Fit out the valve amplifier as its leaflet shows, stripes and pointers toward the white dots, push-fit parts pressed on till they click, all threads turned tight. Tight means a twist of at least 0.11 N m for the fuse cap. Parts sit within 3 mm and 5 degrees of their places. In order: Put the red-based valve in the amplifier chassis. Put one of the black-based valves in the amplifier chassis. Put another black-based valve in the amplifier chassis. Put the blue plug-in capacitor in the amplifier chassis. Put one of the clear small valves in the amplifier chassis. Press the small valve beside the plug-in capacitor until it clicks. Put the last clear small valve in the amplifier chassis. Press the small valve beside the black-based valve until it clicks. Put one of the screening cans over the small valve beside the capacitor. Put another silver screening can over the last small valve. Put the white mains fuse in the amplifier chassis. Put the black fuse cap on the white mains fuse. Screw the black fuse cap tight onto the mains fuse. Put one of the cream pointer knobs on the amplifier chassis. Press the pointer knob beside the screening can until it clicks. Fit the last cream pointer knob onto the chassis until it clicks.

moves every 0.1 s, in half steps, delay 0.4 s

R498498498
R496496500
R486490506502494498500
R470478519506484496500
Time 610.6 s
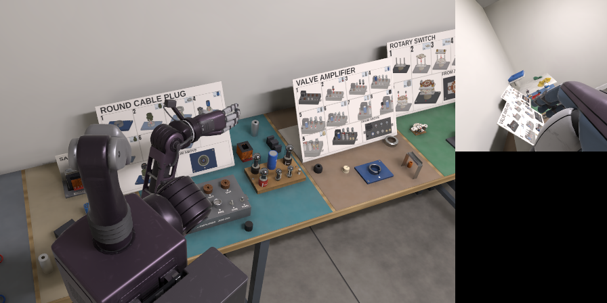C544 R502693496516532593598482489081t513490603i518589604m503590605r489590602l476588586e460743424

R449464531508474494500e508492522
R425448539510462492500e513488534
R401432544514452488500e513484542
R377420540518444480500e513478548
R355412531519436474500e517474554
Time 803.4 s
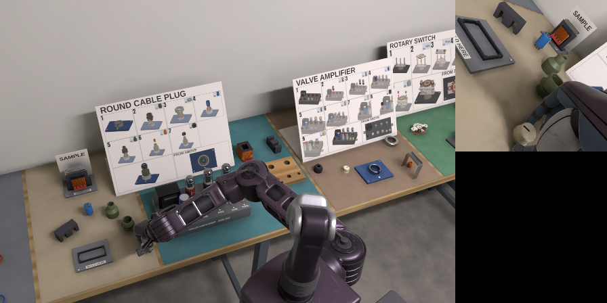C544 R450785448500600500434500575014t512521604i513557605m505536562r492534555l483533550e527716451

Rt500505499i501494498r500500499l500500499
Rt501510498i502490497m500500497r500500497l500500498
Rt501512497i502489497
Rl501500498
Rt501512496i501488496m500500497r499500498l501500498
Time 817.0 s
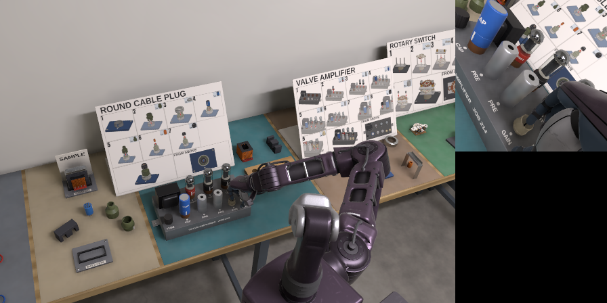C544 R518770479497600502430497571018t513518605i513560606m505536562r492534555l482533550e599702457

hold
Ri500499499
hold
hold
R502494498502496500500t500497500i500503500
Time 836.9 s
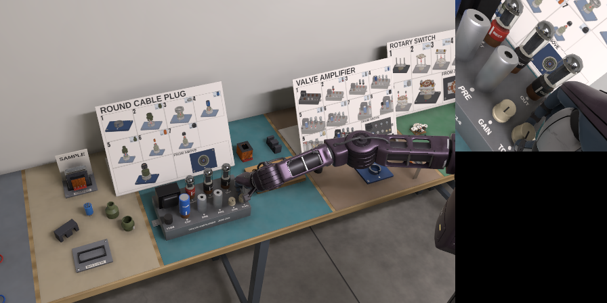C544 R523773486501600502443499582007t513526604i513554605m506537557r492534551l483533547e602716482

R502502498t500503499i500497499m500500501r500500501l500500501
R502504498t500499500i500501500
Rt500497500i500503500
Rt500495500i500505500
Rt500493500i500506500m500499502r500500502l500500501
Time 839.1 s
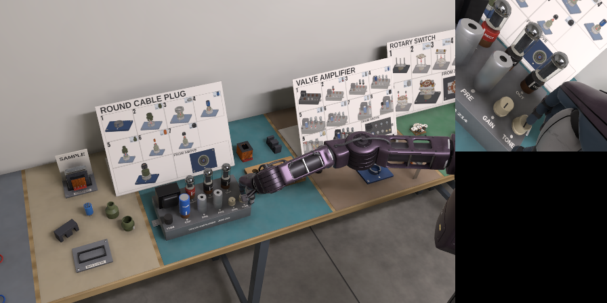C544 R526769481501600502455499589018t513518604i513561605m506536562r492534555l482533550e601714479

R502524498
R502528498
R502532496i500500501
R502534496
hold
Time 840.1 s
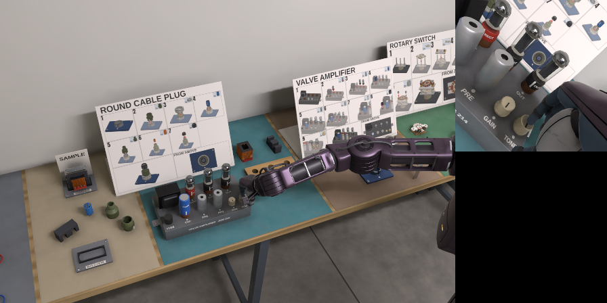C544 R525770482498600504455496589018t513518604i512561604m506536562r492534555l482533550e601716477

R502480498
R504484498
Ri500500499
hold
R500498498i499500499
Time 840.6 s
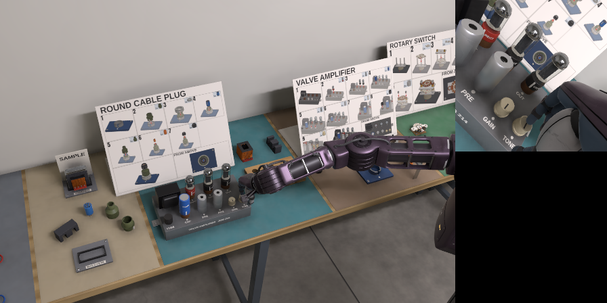C544 R525768481501600502455499589018t513518604i513561606m506536562r492534555l482533550e601715479

hold
hold
R506492496502498504500t500493500i500506500e498484514
R510486492502496506500t500490500i500510500e507468530
R520478488500496510500e511460546
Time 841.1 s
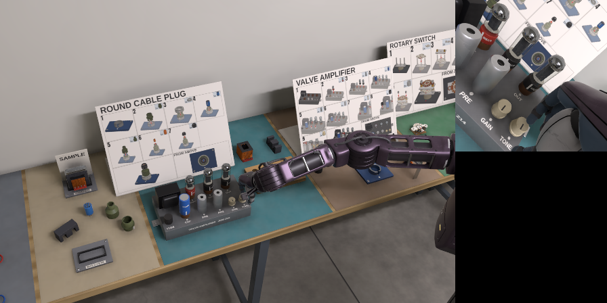C544 R525767481501600502455499589018t513518604i513561605m506536562r492534555l482533550e601714479

R530470481500494514500e513458556
R539460473500490520500e519444560
R545452467500488524500e523428552
R549446465501488526500e523416536
R549448467503488526500e522418522
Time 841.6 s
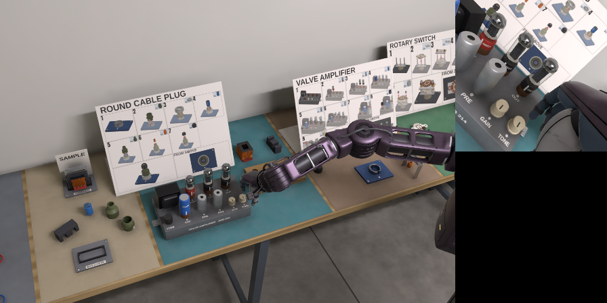C544 R528764480495600502453496588031t513509604i512570605m506536562r492534555l482533550e602708485

R541454471502490522500e520426508
R532464475500492518500e516442500
R522474482500494512500e512458496
R514482488500496508500e508472496
R508492492e504484496
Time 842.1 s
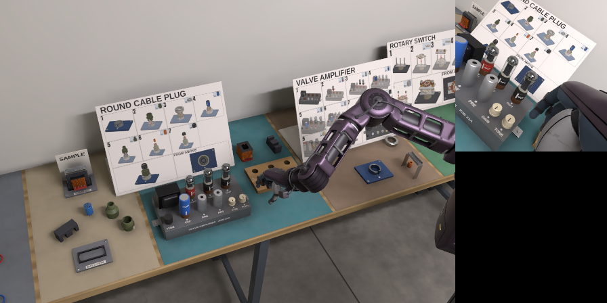C544 R539751472473596503446482582032t513508604i512571605m506536562r492534555l482533550e608690496

hold
hold
hold
hold
R502498498
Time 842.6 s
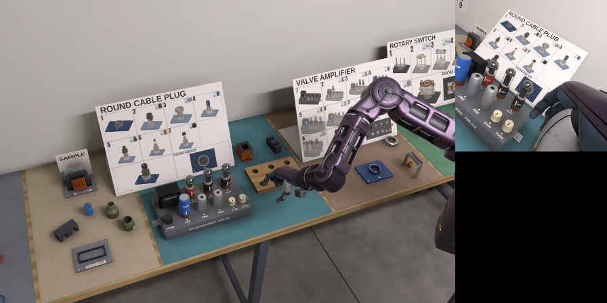C544 R543746469464593501445478580032t513508604i512571605m506536562r492534555l482533550e610680495

hold
hold
hold
hold
hold
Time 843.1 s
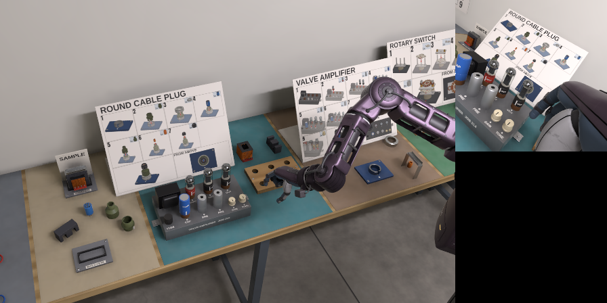C544 R543746469465594501445478580032t513508604i512571605m506536562r492534555l482533550e610680495

hold
hold
hold
hold
hold
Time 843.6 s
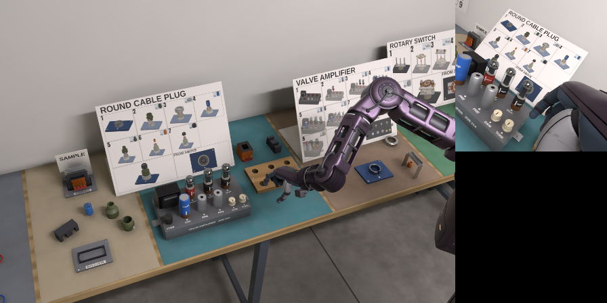C544 R543746469465594501445478580032t513508604i512571605m506536562r492534555l482533550e610679495

done
